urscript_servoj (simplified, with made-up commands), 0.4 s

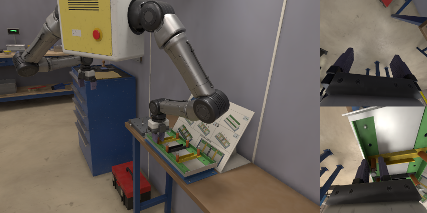R joints 0 42 -68 117 15 -77 10, 170 -177 61, 0 0 -100, 86 -50 0, 26. L joints -27 45 7 126 43 -94 20, 265 411 211, 0 0 -100, 0 -100 0, 94. Torso joints 633. Base. Camera -724 -710 625, 81 48 -35, 52 -85 3
right: servoj([0.0037, 0.7394, -1.1794, 2.0420, 0.2675, -1.3501, 0.1704])
right: rq_move(186)
left: servoj([-0.4630, 0.7830, 0.1270, 2.1941, 0.7542, -1.6465, 0.3470])
left: rq_move(0)
set_torso([0.633])
set_base([0.000, 0.000, 0.0000])

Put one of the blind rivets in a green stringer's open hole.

right: servoj([0.0233, 0.7538, -1.1969, 2.0761, 0.2772, -1.3726, 0.1902])
left: servoj([-0.4623, 0.7832, 0.1274, 2.1953, 0.7551, -1.6480, 0.3479])
set_torso([0.632])
set_base([0.000, 0.000, -0.0001])
